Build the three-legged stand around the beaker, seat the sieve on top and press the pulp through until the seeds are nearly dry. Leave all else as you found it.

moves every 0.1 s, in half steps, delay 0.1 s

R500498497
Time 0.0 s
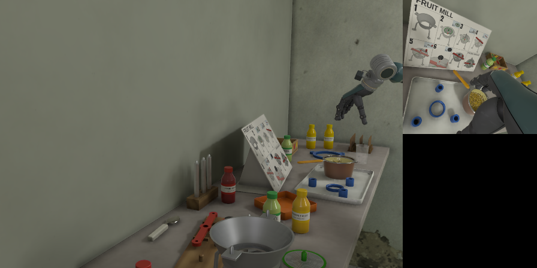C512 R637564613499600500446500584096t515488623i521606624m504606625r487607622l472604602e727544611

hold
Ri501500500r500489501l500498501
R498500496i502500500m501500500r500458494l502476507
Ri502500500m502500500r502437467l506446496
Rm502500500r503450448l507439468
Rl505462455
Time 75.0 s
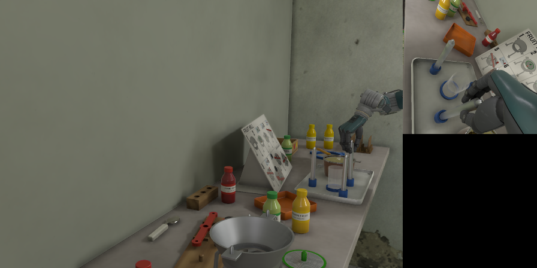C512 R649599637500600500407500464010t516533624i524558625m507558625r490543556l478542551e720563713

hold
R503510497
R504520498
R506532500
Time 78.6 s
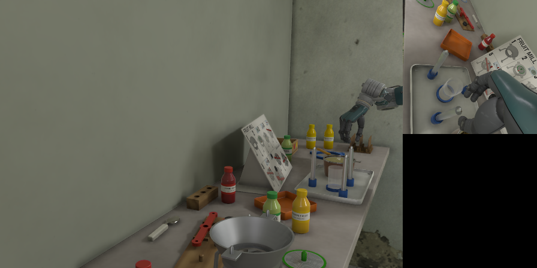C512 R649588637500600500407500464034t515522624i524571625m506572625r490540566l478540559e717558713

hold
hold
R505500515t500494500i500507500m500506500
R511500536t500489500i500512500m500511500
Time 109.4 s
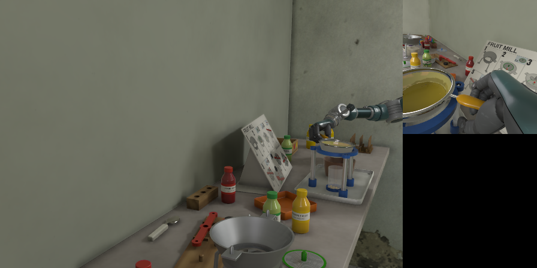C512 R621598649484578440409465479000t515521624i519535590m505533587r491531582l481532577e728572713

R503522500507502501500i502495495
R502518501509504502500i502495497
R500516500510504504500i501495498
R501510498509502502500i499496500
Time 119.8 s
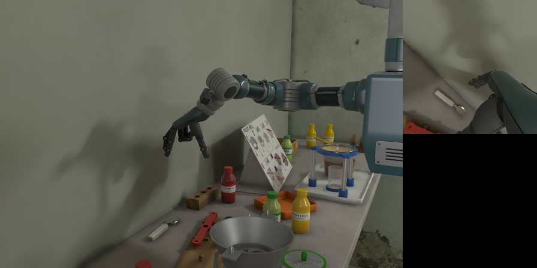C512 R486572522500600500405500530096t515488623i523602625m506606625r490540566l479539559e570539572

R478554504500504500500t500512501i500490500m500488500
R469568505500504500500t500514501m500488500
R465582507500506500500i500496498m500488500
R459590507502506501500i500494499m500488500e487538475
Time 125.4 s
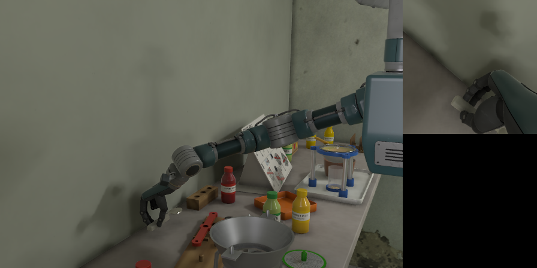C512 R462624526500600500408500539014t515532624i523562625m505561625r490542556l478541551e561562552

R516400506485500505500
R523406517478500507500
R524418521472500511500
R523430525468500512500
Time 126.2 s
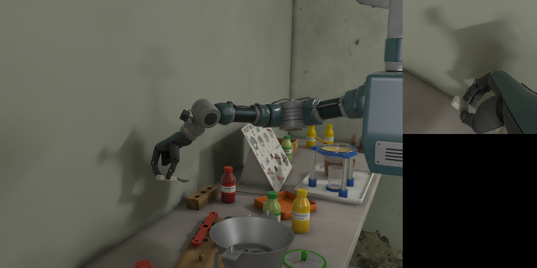C512 R470589533486593467408500539014t515532624i523562625m505561625r490543556l478542551e576554574

R522440524465500512500
R522438524465500512500
R522438527467502514500
R522438524468502515500
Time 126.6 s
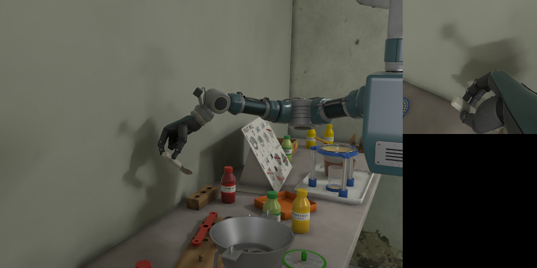C512 R474575538477580445408500539014t515532624i523562625m505561625r490543556l478542551e586555581

R522440524467500514500
R522440524467500514500
R520442525467500514500
R519446521471500512500
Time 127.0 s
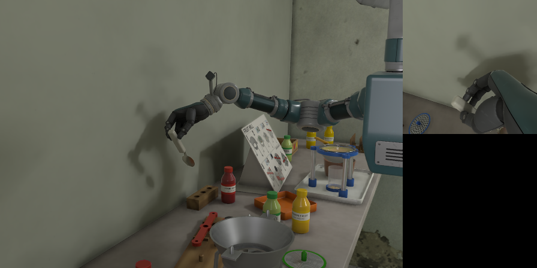C512 R479559544467559426408500540014t515532624i523562625m505561625r490543556l478542551e596558586

R515454516475500510500
R512470508483500507500e515502505
Rt502529488m500484492
hold
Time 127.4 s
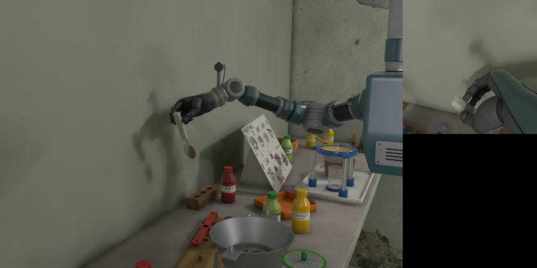C512 R482551548464544418409500540014t515532624i523562625m505561625r490543556l478542551e600558587

hold
R500498497i499487496
B499499497
B497498490
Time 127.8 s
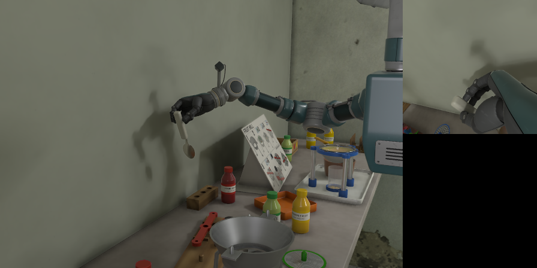C512 R481551548464544418408500540014t515532624i524561625m507561625r490543556l478542551e600558587

B495496478
B492494466
B489492455
B486490447
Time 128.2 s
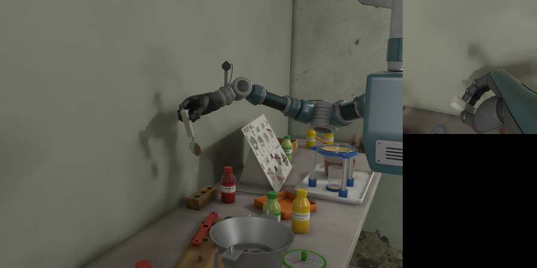C512 R491551559458544421412500547014t515532624i524561625m507561625r490543556l478542551e615558589

B484489439
B482488432
B481487427
B480487424
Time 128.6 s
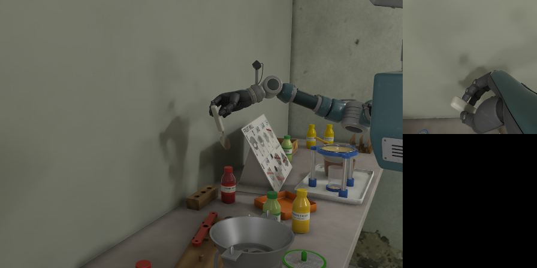C512 R515551580445544429421500561014t515532624i524561625m507561625r490543556l478542551e639558589

B479487422
B479487422
B480487424
B482488428
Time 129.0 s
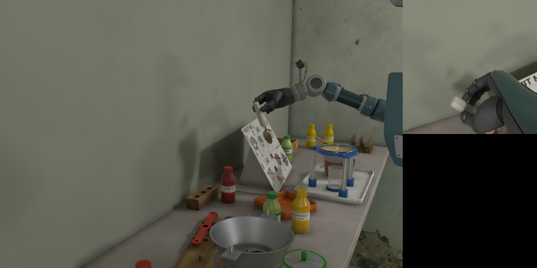C512 R560550604429544446439500580014t515532624i524561625m507561625r490543556l478542551e687558579

B483489434
B485490441
B487491449
Rt503529488m498483491 B489492457
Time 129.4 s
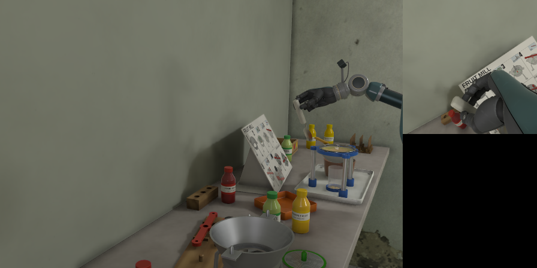C512 R596550614420544460456500590014t515532624i524561625m507561625r490543556l478542551e714558566

B492494468
B495496479
B498499491
hold
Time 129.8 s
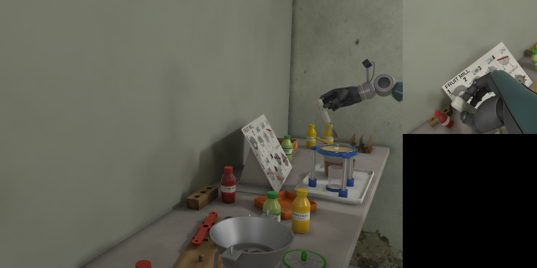C512 R613550616416544468464500593014t515532624i524561625m504560625r490543556l478542551e724558560

hold
hold
hold
R501498496i497487495r500498503l501499504
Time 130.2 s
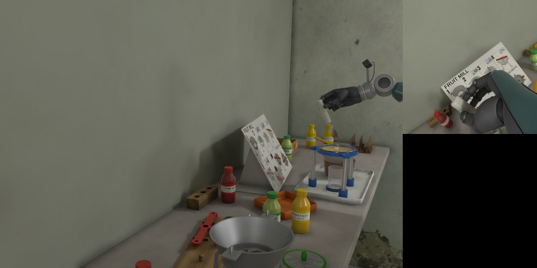C512 R612551616416544468464500593014t515532624i524561625m504560625r490543556l478542551e723558560

Rr500499505
Ri498487495r500499506l502499505
Rr500500506l502500505
Rr499500506l501500505
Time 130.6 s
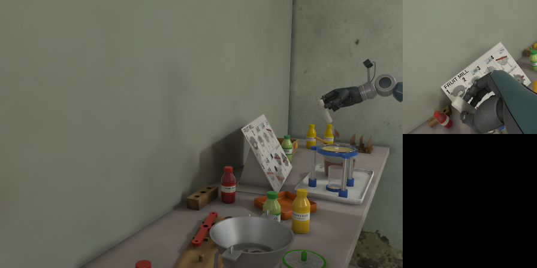C512 R613551616416544468464500593014t515532624i522562625m504560625r490542560l479541555e723558560

Rr499500506l501500505
Rr499501506l501500505
Rr500501506l501501505
Rr500500505l501501506
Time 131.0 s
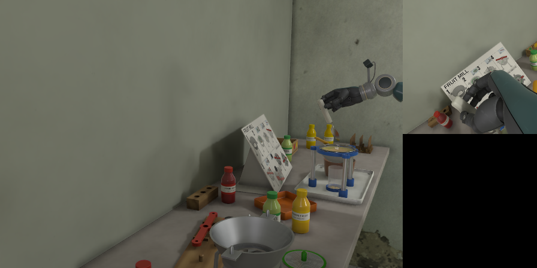C512 R613551616416544468464500593014t515532624i523561625m504560625r489542569l480540562e723558560

hold
hold
hold
hold
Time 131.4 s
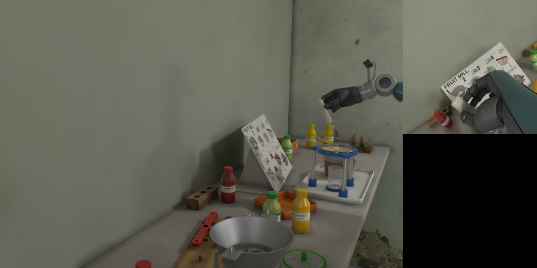C512 R613551616416544468464500593014t515532624i523561625m504560625r489543573l480541567e723558560

R495500496
R494500495
hold
R498498496
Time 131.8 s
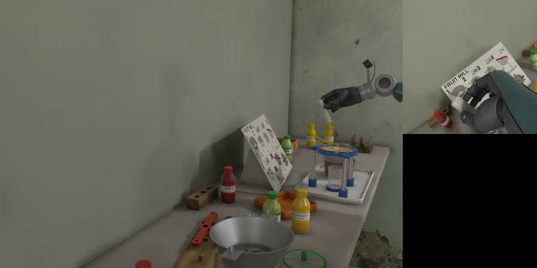C512 R612551616416544468464500593014t515532624i523561625m504560625r489543573l480541567e723558560

hold
Rr501495499l501496499
Rr500498503l500500504
Rl499501505
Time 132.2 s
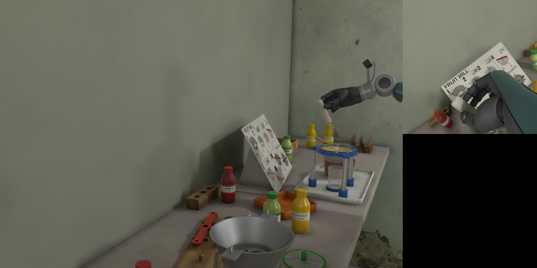C512 R612551616416544468464500593014t515532624i523561625m504560625r490541573l480540567e723558560

Rr500500505l500502506
hold
Rr500499503l501500503
Rr500499503l500499503
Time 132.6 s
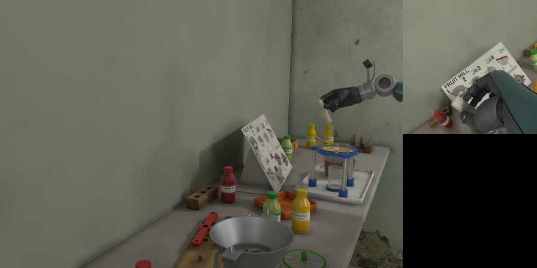C512 R612551616416544468464500593014t515532624i523561625m504560625r490540579l479540573e723558560

Rr500499503
hold
hold
Rr500499503l501499502
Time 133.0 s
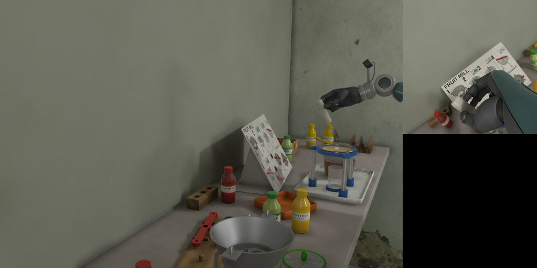C512 R612551616416544468464500593014t515532624i523561625m504560625r490539582l479539576e723558560

Rl501500503
Rr500499503l501500503
Rr500499504l500501504
hold
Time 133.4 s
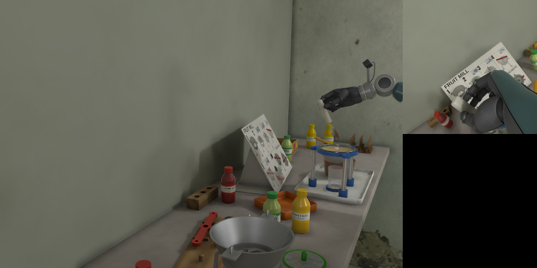C512 R612551616416544468464500593014t515532624i523561625m504560625r490538586l480539579e723558560

Rr500500504l500501503
Rr500500504l501500503
hold
hold
